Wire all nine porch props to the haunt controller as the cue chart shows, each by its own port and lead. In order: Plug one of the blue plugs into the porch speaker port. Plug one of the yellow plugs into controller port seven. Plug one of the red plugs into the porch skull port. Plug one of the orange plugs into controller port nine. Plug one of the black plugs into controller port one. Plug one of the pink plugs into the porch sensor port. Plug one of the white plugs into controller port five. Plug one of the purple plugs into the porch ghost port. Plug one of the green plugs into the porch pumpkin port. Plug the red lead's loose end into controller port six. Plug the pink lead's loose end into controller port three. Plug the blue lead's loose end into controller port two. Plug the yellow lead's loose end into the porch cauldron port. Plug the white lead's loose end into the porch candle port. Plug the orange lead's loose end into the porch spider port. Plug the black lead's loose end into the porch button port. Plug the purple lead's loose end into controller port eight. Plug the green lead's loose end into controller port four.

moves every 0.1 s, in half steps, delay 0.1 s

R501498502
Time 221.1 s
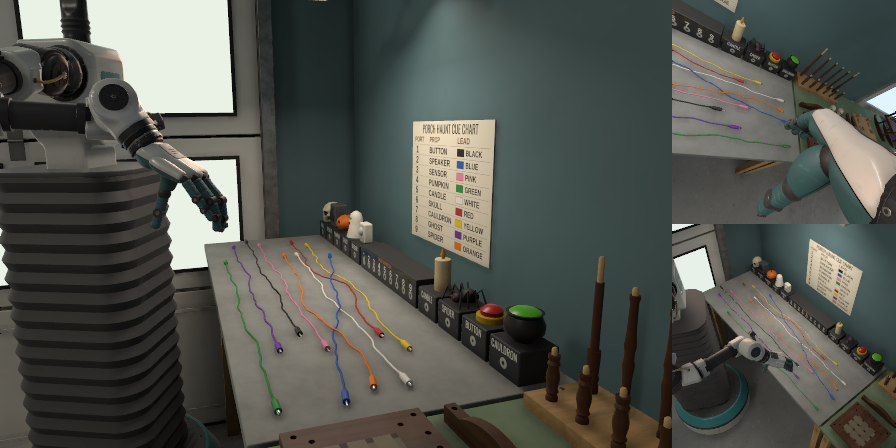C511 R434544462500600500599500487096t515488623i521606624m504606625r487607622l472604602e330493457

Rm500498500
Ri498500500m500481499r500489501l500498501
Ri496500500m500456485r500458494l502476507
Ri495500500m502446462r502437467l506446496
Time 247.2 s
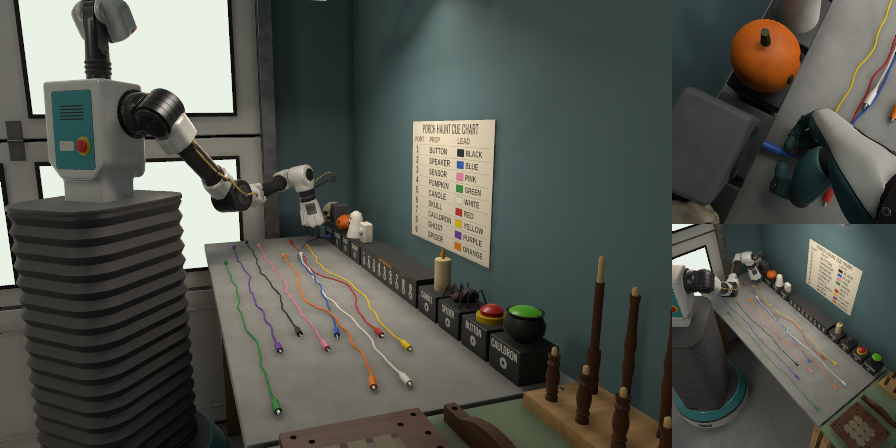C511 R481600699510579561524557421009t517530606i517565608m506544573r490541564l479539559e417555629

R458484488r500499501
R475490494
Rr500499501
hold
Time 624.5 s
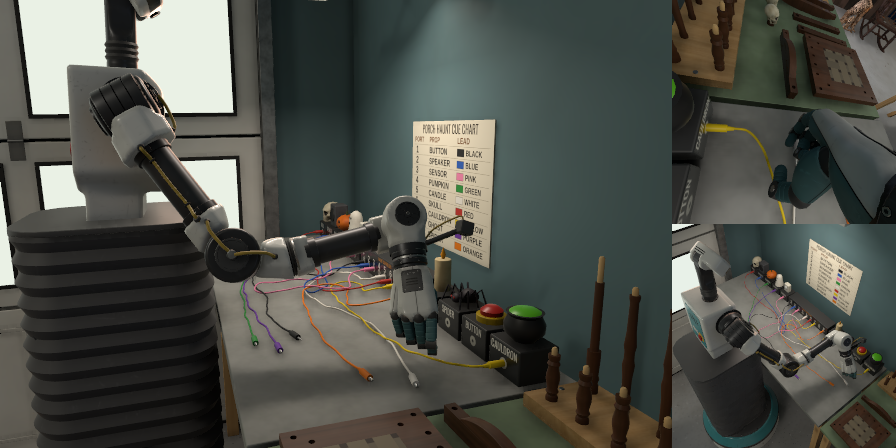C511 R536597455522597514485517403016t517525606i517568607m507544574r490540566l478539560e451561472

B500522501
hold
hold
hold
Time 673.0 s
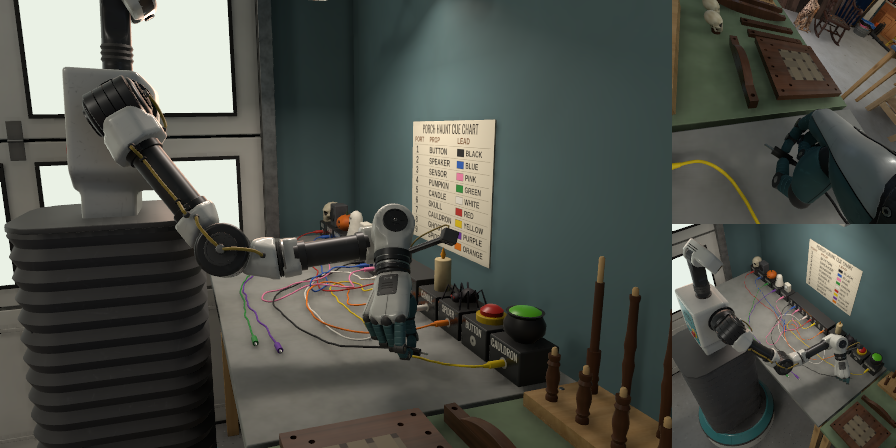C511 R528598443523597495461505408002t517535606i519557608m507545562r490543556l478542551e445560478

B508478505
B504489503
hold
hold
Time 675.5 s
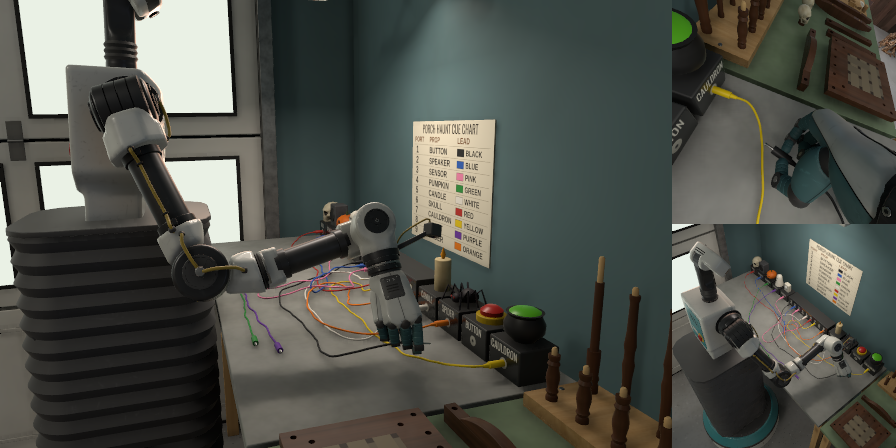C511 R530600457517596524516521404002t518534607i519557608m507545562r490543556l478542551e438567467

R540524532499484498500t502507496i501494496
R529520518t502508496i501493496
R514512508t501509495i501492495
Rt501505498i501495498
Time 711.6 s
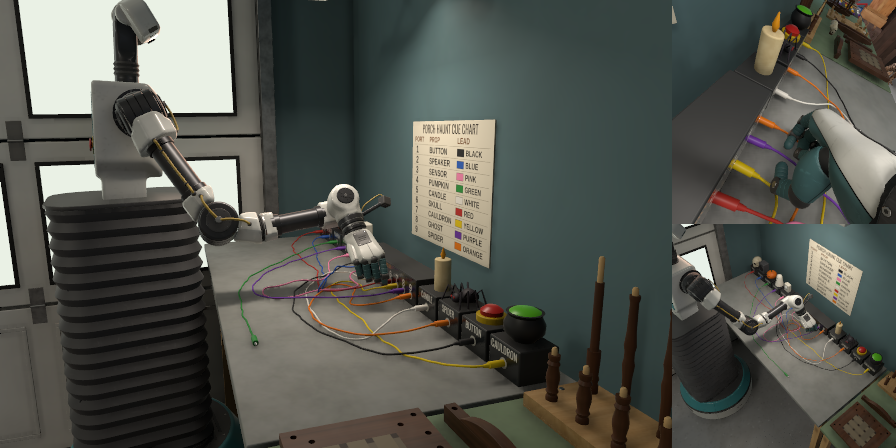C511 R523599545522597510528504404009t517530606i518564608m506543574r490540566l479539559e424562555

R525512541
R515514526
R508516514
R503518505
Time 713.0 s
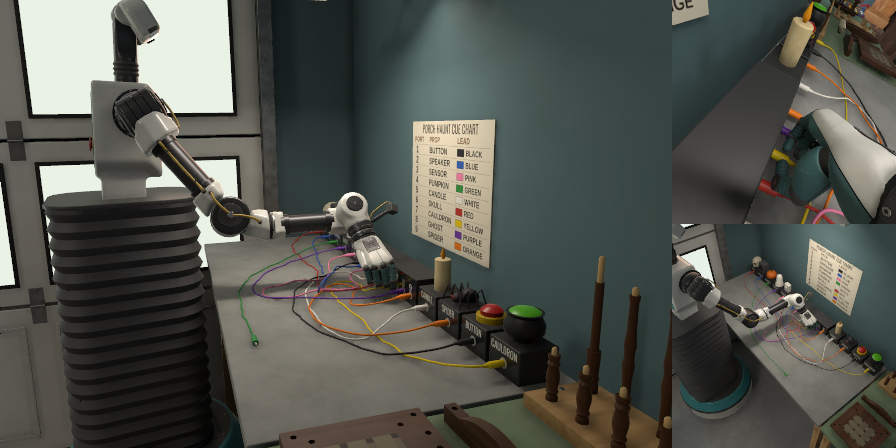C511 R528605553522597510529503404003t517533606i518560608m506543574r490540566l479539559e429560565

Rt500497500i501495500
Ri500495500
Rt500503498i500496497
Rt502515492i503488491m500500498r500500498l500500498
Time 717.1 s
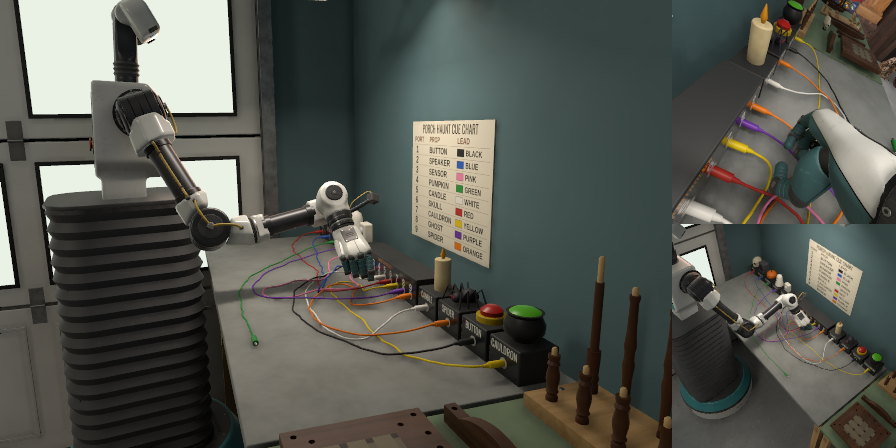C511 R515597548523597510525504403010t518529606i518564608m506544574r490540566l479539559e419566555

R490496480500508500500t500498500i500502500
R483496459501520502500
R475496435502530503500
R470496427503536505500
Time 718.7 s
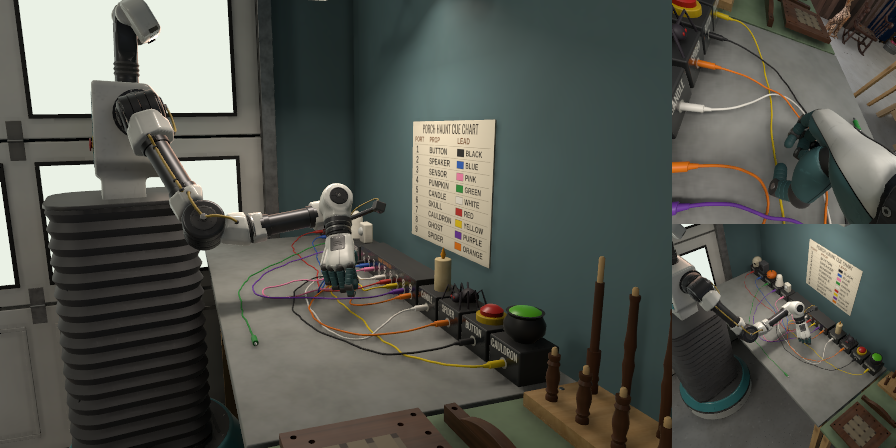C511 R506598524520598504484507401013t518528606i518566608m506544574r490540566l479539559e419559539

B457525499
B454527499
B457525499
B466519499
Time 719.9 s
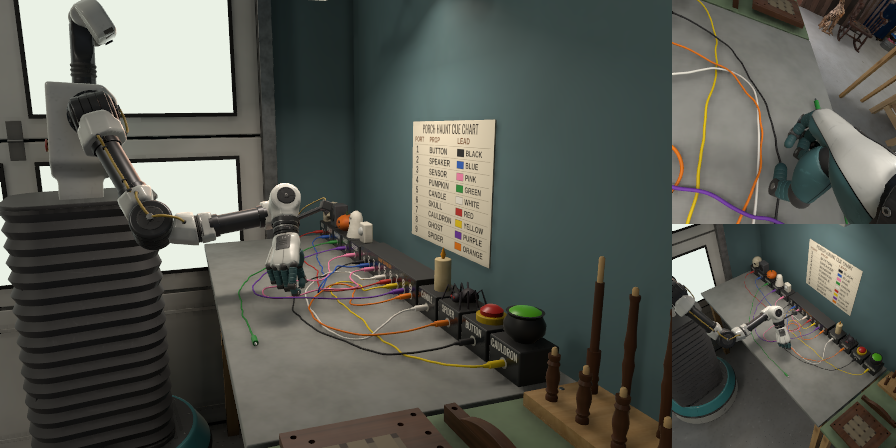C511 R475597526521598504484507402013t518528606i518566608m506544574r490540566l479539559e389559541

hold
hold
hold
hold
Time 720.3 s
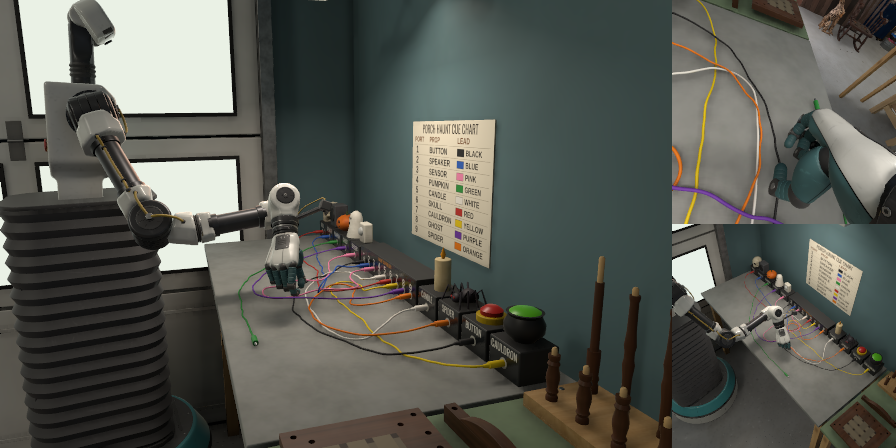C511 R475598526521598504484508402013t518528606i518566608m506544574r490540566l479539559e389559541

R488498484497510499500
R477500462497520499500
R468502442496530500500
R464502433496536500500
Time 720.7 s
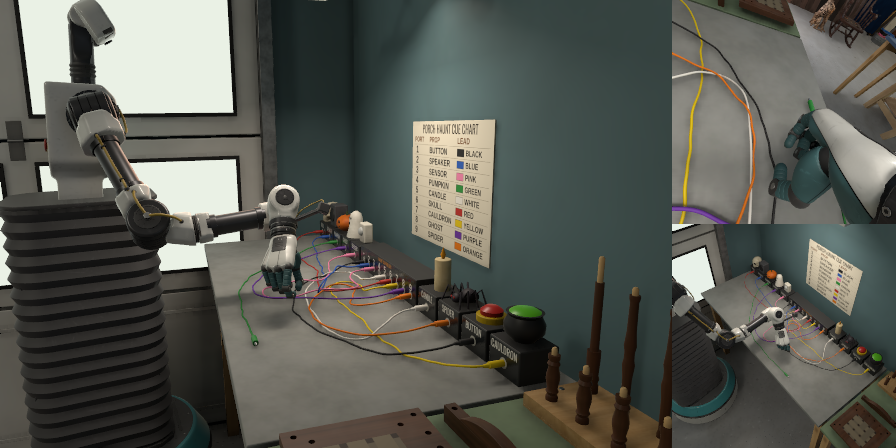C511 R473598523521598502478507403013t518528606i518566608m506544574r490540566l479539559e388559540

R461506428496540500500
R460504426495540499500
R461504428495538499500
R460504429495538499500
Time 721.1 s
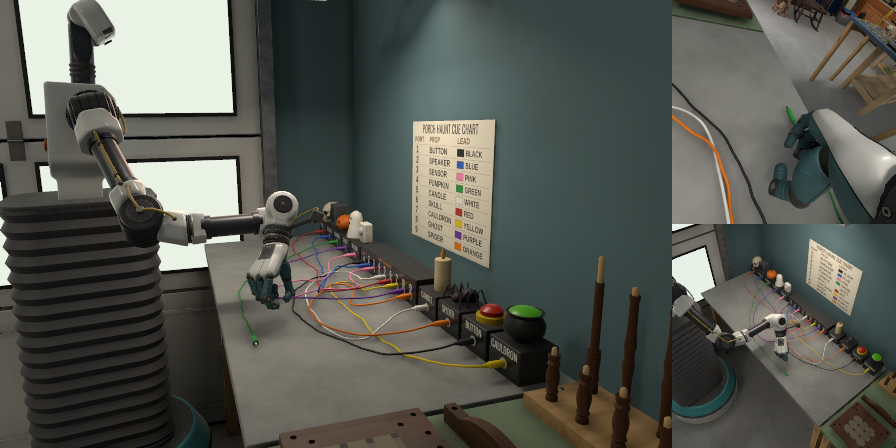C511 R466600507521598493452504412013t518528606i518566608m506544574r490540566l479539559e387555533

R461504430496538500500
R463504434494538501500
R471502443496530500500
R478502460497522499500
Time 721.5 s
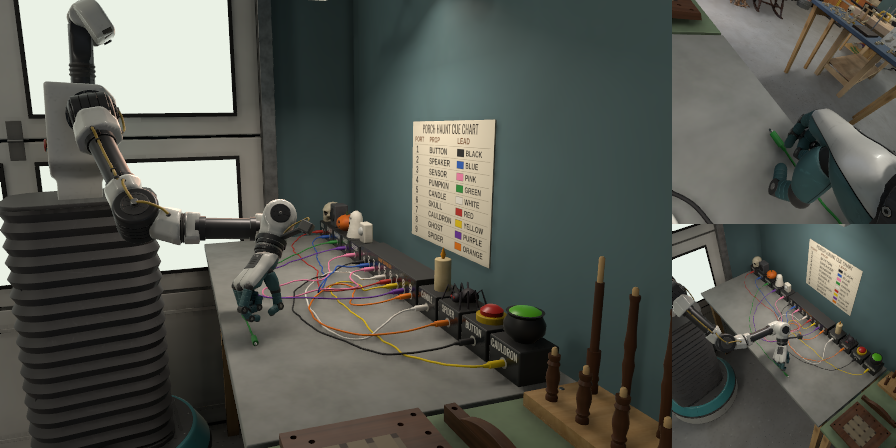C511 R459601493518597484431501427013t518528606i518566608m506544574r490540566l479539559e387551527

R487498478497512499500
hold
hold
hold
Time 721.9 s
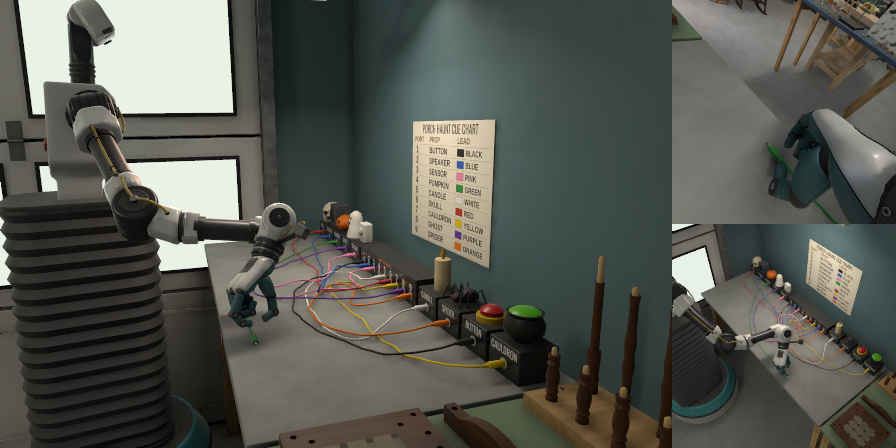C511 R457602488517597482426500433013t518528606i518566608m506544574r490540566l479539559e388550525

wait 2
R494508494
R489520486
R489526486
R492524491
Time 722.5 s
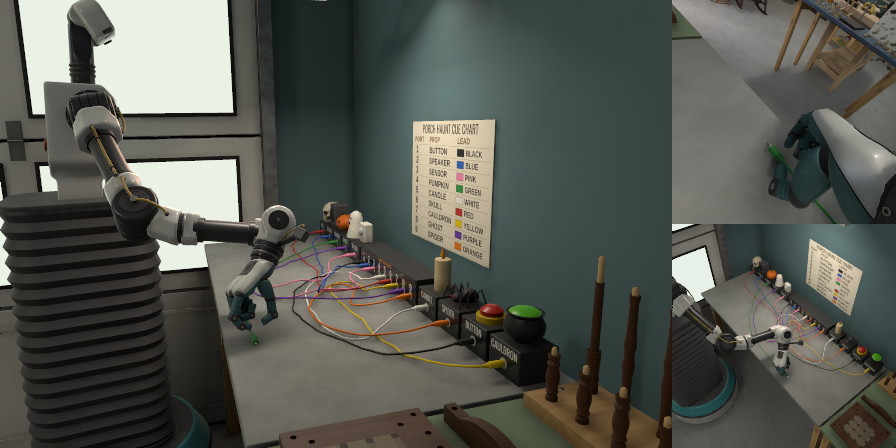C511 R456604487517597482426500432013t518528606i518566608m506544574r490540566l479539559e387550525

R496522498500500500500
R497520499
R498516501
R499512503
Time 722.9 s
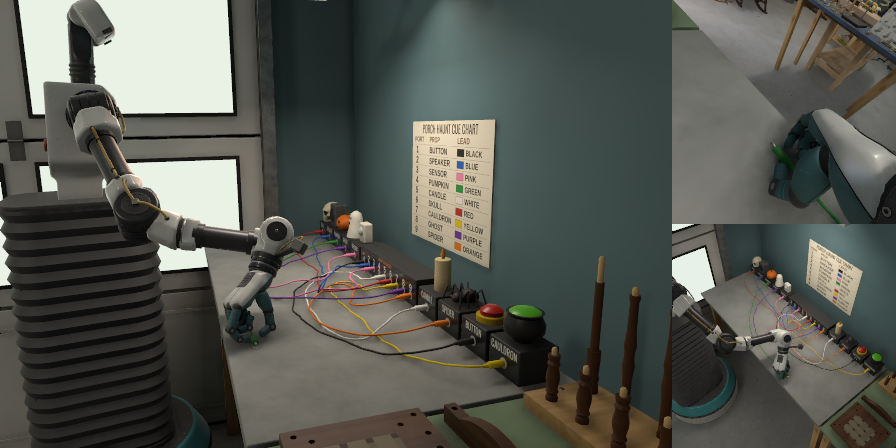C511 R456609485516597482426500433013t518528606i518566608m506544574r490540566l479539559e388551527

hold
hold
hold
R497502502t500504501i500495501
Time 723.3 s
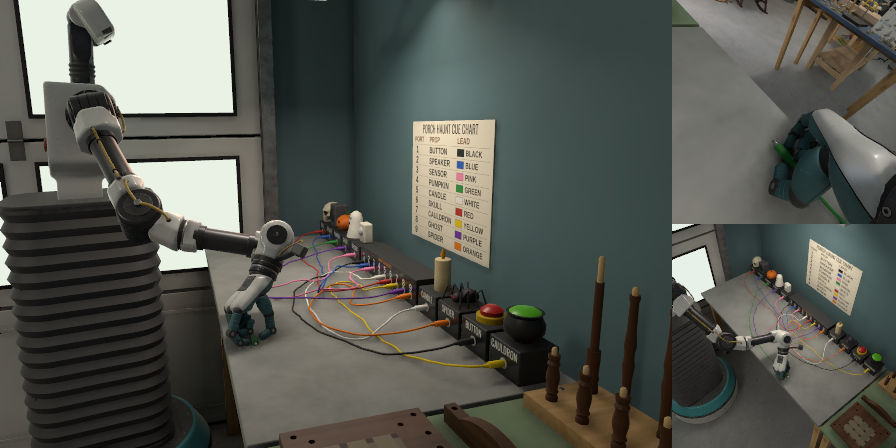C511 R456611486517597482426500432012t518528606i518566607m506544574r490540566l479539559e388552529

hold
Ri501495500
Rt500503500i501495500
Ri500495500
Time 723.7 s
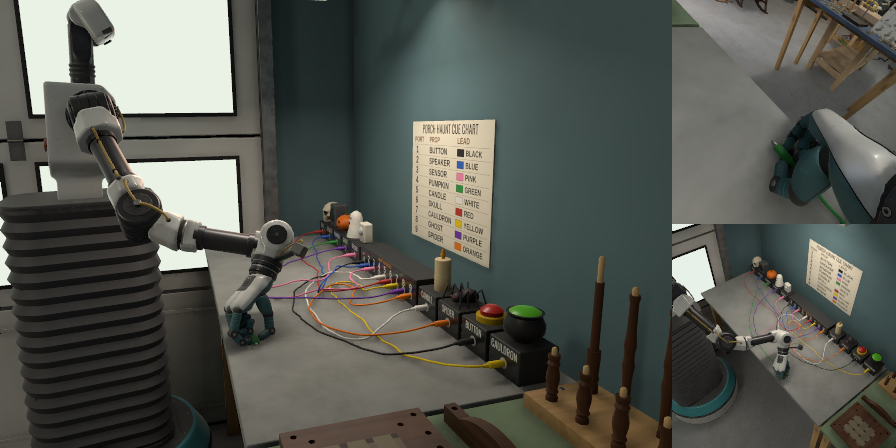C511 R456610486517597482426500432007t518531606i518562608m506544574r490540566l479539559e388552529

Rt499498500i500495500
Rt499500499i500499499
Rt500505498i501496498m500500498r500500498l500500498
Rt501510496i502493496m500500497r500500497l501500497
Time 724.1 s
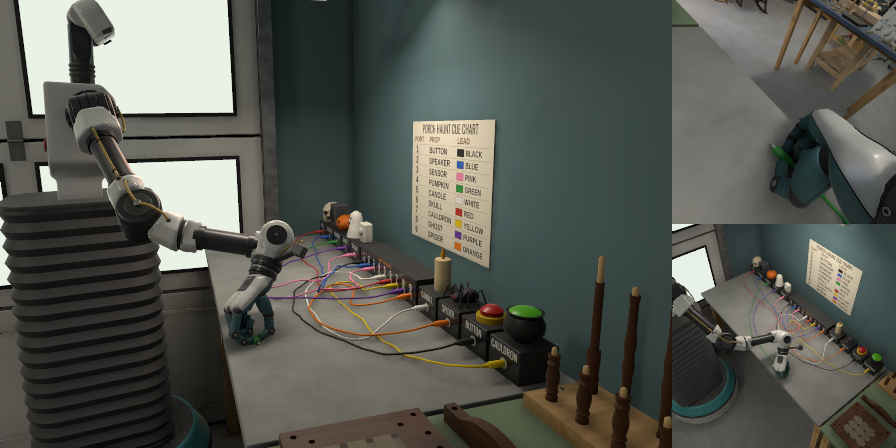C511 R456611486517597482426500432004t518531605i519558607m506544574r490540566l479539559e388552529

Rt501510496i502491495m500500497r500500497
Rt501510497i501490496m500500497r500500497l501501497
Rm500500497r500500497
Rm500500497r500500497l500501498
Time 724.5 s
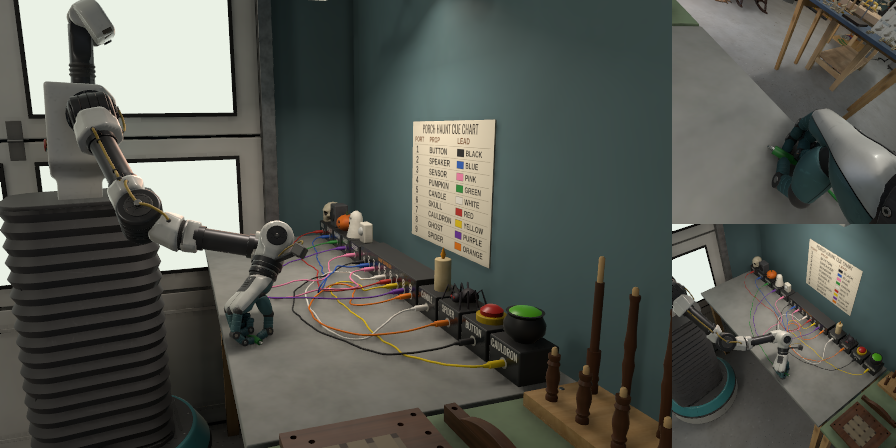C511 R456611486516597482426500432000t517535605i519556606m507544570r490540562l479540555e388552529

Rt502510496m500500497r500500497l500500498
hold
R498500501m500500497r500501498l500501498
R498492501
R497482502m500500497r499501498
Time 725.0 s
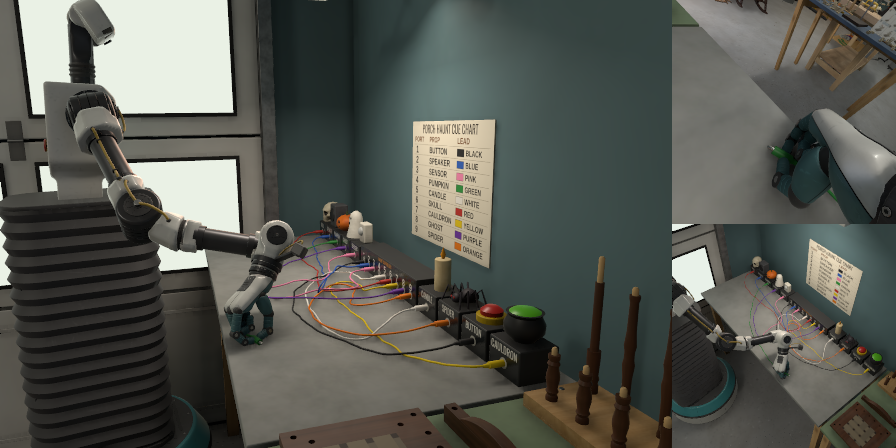C511 R456611486516597482426500432000t518535605i519556607m507544567r490540558l479540553e388552529

R498472501
R498464501t501506497i501493496m500501498r500501499l500501499
R497458502t501503499i501496498
R496452500r500502499
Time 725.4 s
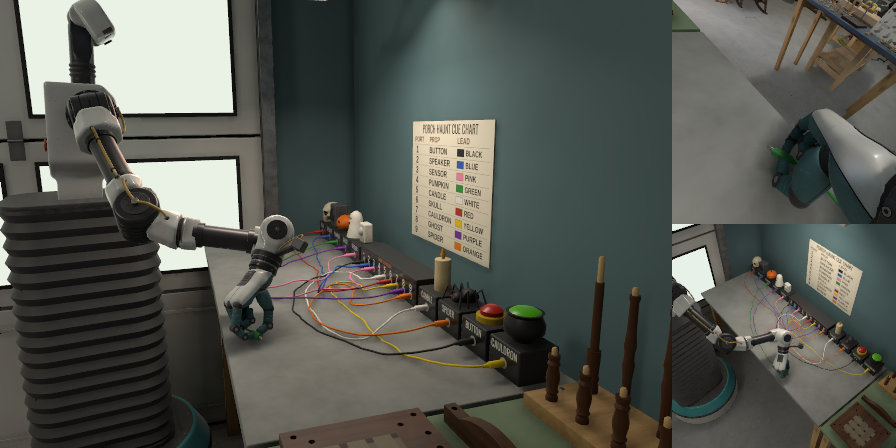C511 R456607486516597482426500432000t518535606i519556608m507544563r490541557l478541551e387551526

R498454501
R498462501t501504498
R497478502
hold
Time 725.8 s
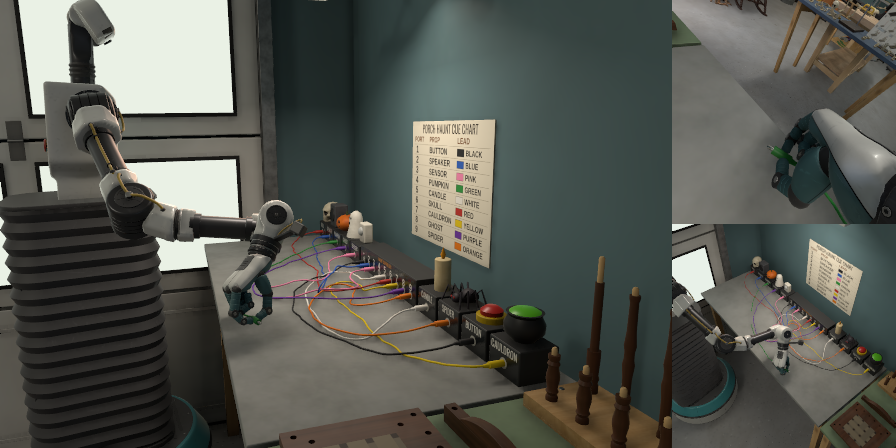C511 R456599486516597482426500432001t518534606i519556608m507545562r490543556l478542551e386547522

hold
hold
R504494523502492499500
R512494547503482501500
R520494572503472501500
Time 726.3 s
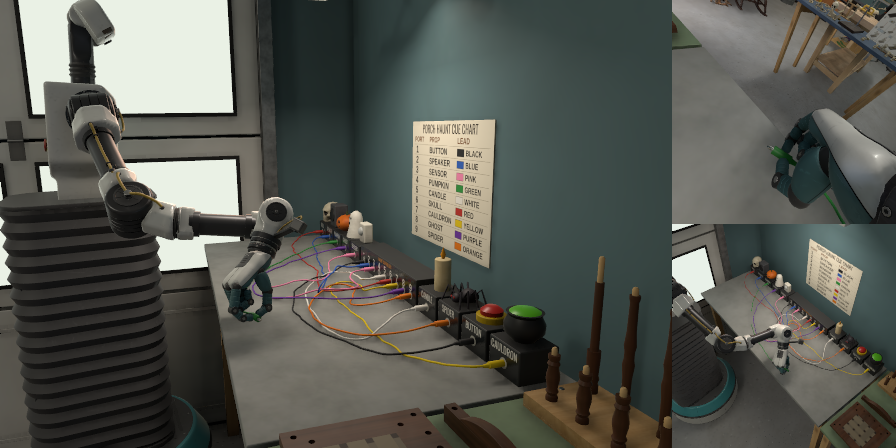C511 R456598487517597483427500431001t518534606i519556608m507545562r490543556l478542551e386547521

R525496588503466501500
R529496599503460501500
R529496604503458501500
R529496604503458501500
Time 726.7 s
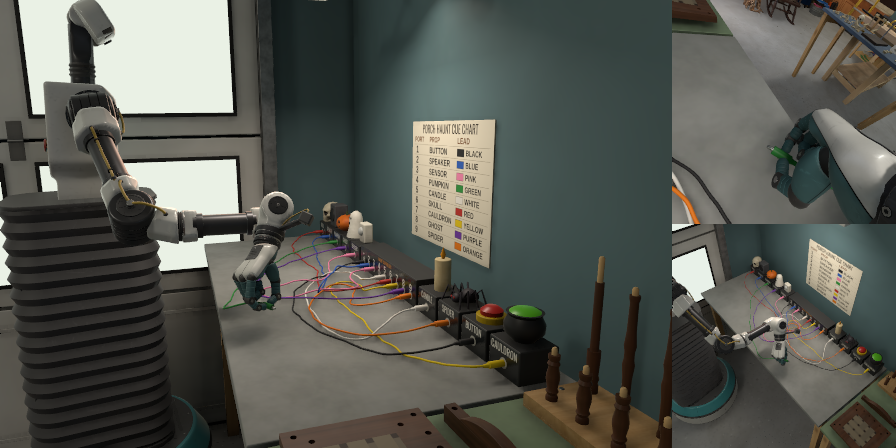C511 R461598502519597488444501417001t518534606i519556608m507545562r490543556l478542551e385553527

R528496602504460500500
R530496601504460500500
R531494603503458498500
R528496597502460499500
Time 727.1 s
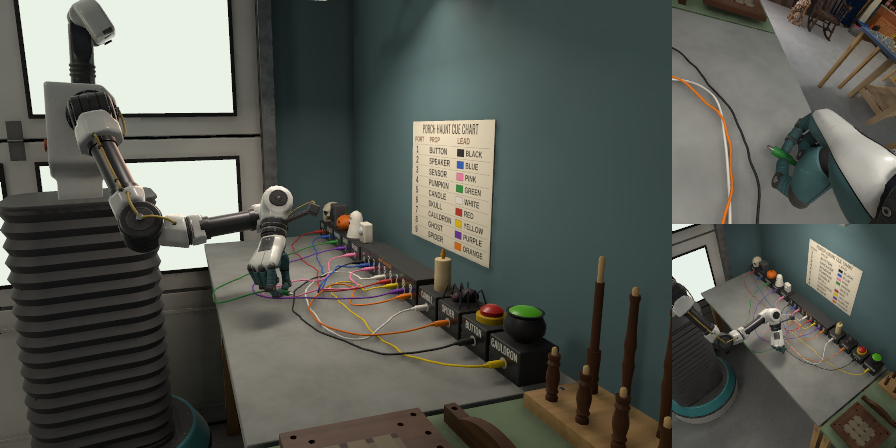C511 R467598523521598496468503405001t518534606i519556608m507545562r490543556l478542551e385560539

R527496591503464501500
R520496572503472501500
R514496550502480499500
R506496526502490499500
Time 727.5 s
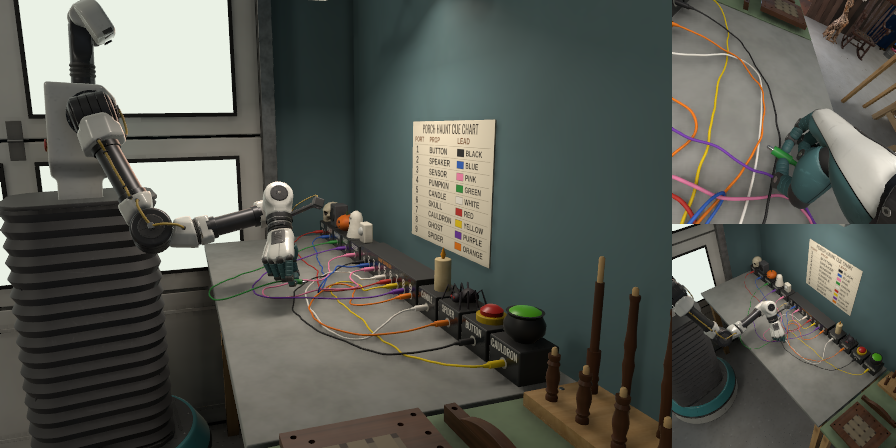C511 R472597540521598503492505400001t518534606i519556608m507545562r490543556l478542551e386565551

R502496511502496499500
hold
hold
B501499501
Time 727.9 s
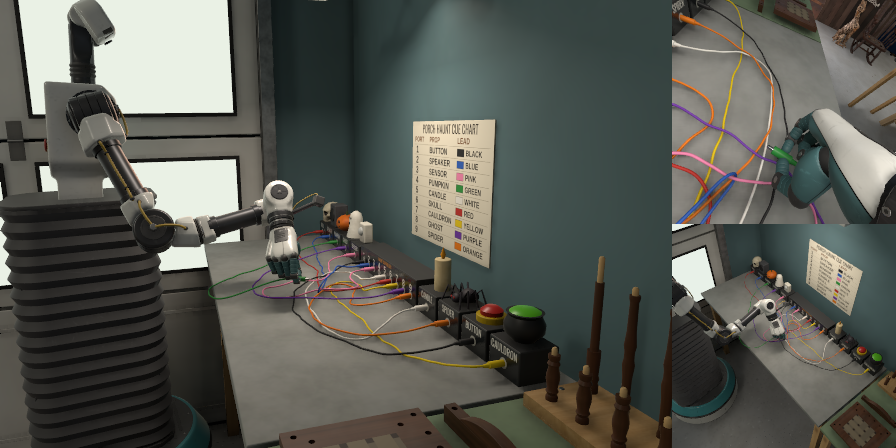C511 R473597544521598505497506400001t518534606i519556608m507545562r490543556l478542551e386566553

B507493510
B518483526
B529474540
B534469547
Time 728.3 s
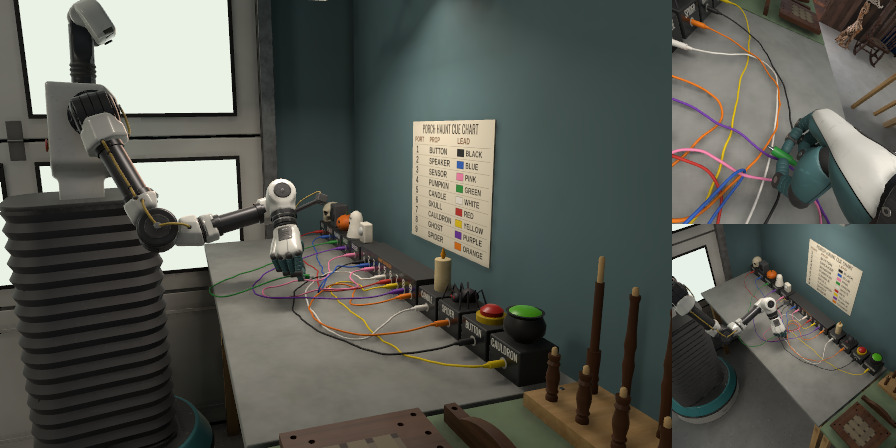C511 R478596547522597506500506400001t518534606i519556608m507545562r490543556l478542551e391566554

B532471543
B522480530
hold
hold
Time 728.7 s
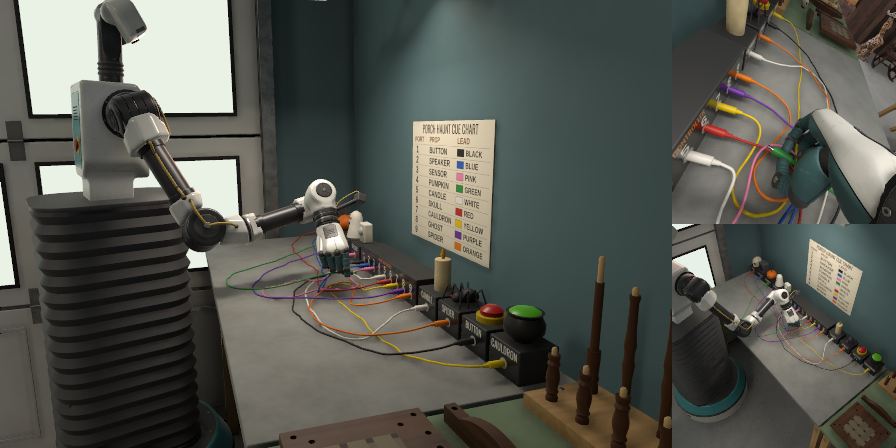C511 R504599561519598508512506401001t518534606i519556608m507545562r490543556l478542551e414566558

hold
hold
hold
hold
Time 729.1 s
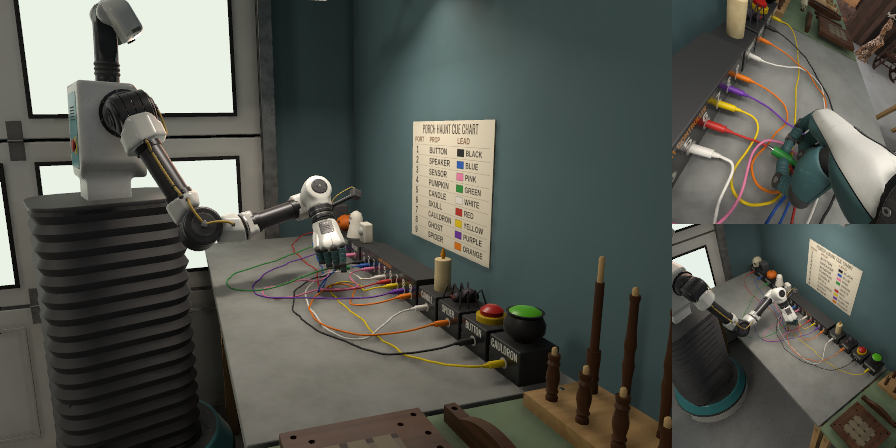C511 R500596562521598508512505401001t518534606i519556608m507545562r490543556l478542551e413566558

hold
hold
hold
hold
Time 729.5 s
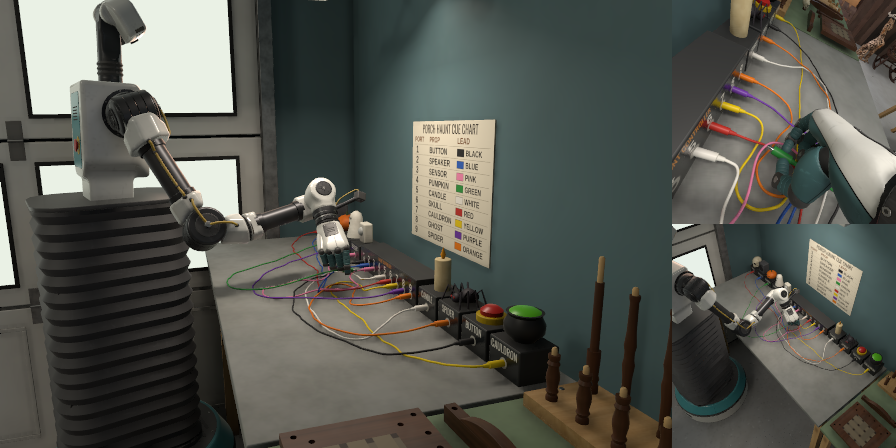C511 R502598562520598508512506401001t518534606i519556608m507545562r490543556l478542551e414566558

hold
hold
R500498523499492498500
R500498547498484497500
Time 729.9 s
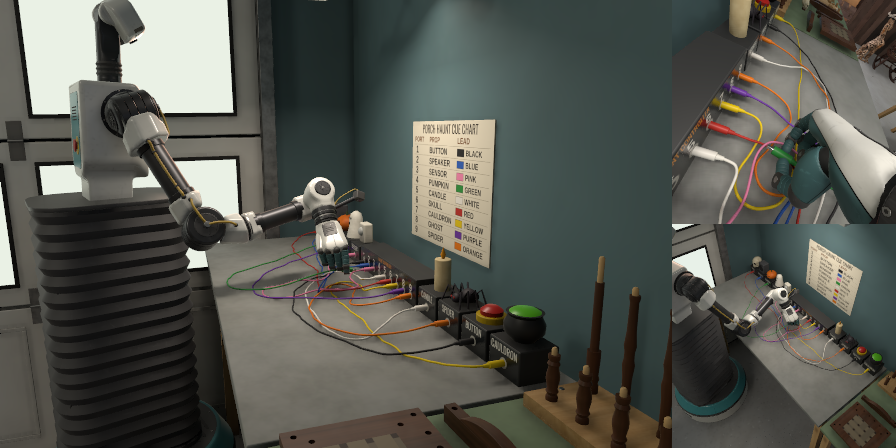C511 R502597562520598508512506401001t518534606i519556608m507545562r490543556l478542551e414566558

R505504567498478497500
R512508570498476497500
R518516554498482497500
R521520532
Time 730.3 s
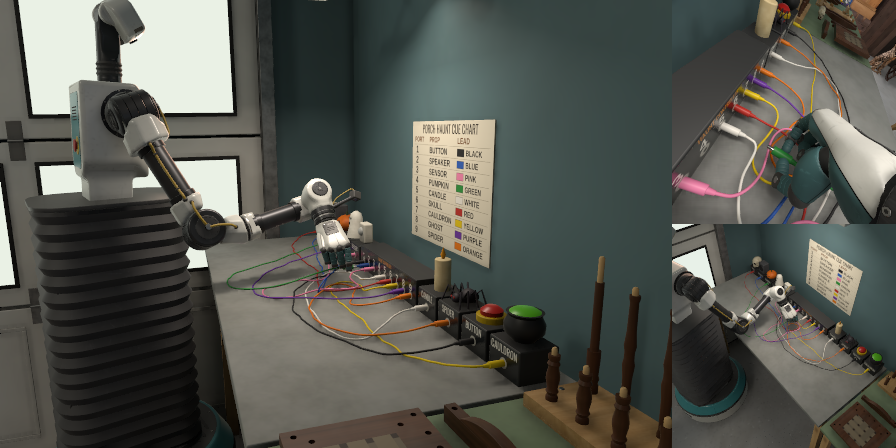C511 R503599573520597509525504403001t518534606i519556608m507545562r490543556l478542551e412568566

R514514512
R505504504502498499500
hold
hold
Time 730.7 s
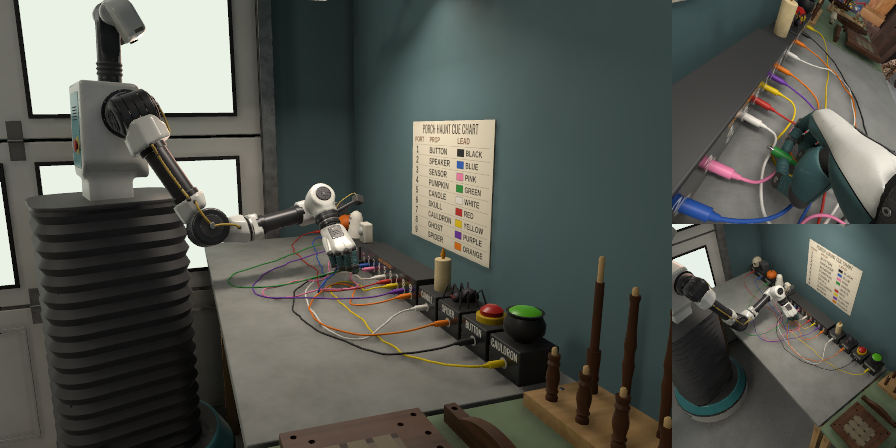C511 R507602577521597510529503404001t518534606i519556608m507545562r490543556l478542551e413568571

hold
R516504507500494500500
R532514511500488500500
R543518514500486500500
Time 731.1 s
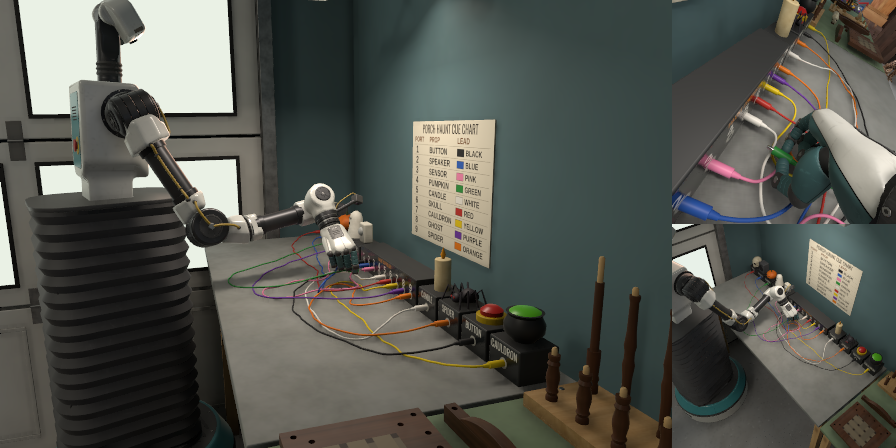C511 R507602577521597510530504405001t518534606i519556608m507545562r490543556l478542551e413567571

R540514513500486500500t502505498
R532506511t502506497i501494497
R521500508500496500500t502505498i501495497
R512496504t502504498i501496498
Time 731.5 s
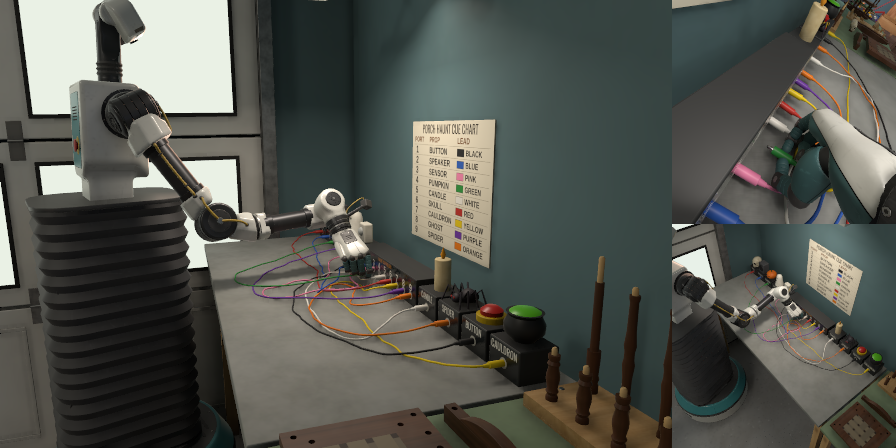C511 R515606579519597512538504407001t518534606i519556608m507545562r490543556l478542551e418564574

R504496502
Rt501505498
Rt501506497i501494496
Rt500505498i500495497
